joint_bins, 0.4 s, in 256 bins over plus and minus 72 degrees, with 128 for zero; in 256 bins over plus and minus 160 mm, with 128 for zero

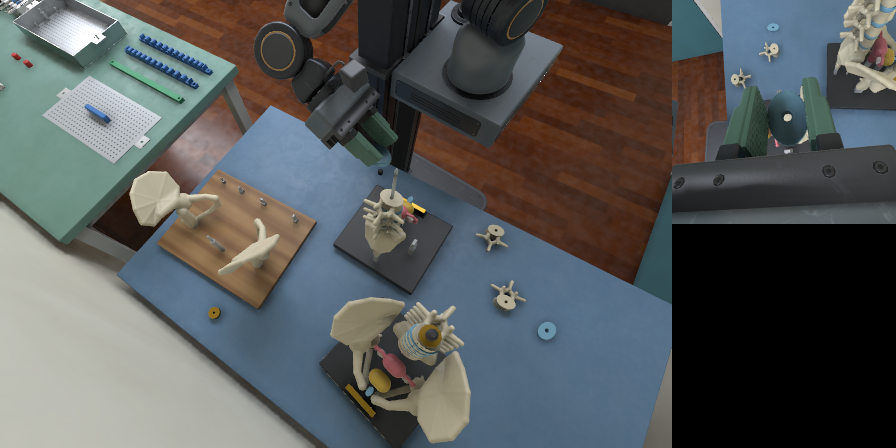R joints 109 22 104 53 87 47, 72 -413 440, 86 3 -52, 5 -100 3, 31. Torso joints 582. Base. Camera 248 -677 868, -31 27 -91, 77 63 -7

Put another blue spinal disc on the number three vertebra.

130 129 129 126 130 126 3 128 128 128 128
